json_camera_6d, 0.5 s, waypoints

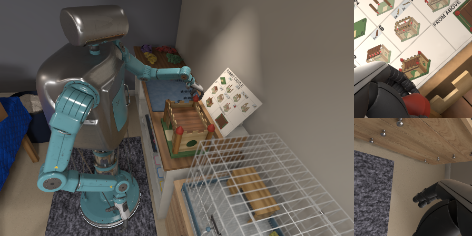R -314 512 944, -65 67 36, 67 73 -14, 96, tips 15 -12 123, 21 106 124, 4 106 125. L 135 -137 1336, -11 75 65, -96 9 -26, 34, tips 15 -23 124, 22 -71 125, 4 -73 125. Base. Camera 1774, 15 -74 -65
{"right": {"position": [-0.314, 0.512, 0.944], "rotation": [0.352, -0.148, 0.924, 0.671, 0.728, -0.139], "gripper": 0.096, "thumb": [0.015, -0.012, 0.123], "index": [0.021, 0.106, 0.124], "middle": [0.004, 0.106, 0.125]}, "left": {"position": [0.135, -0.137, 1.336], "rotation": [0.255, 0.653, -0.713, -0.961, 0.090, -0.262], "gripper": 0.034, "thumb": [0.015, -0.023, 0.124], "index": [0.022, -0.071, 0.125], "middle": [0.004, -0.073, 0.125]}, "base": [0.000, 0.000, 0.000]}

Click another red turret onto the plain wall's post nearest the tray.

{"right": {"position": [-0.314, 0.512, 0.944], "rotation": [0.352, -0.148, 0.924, 0.671, 0.728, -0.139], "gripper": 0.096, "thumb": [0.015, -0.012, 0.123], "index": [0.021, 0.106, 0.124], "middle": [0.004, 0.106, 0.125]}, "left": {"position": [0.132, -0.127, 1.345], "rotation": [0.255, 0.654, -0.712, -0.960, 0.087, -0.265], "gripper": 0.019, "thumb": [0.018, -0.057, 0.112], "index": [0.020, -0.049, 0.118], "middle": [0.005, -0.061, 0.121]}, "base": [0.000, 0.000, 0.000]}
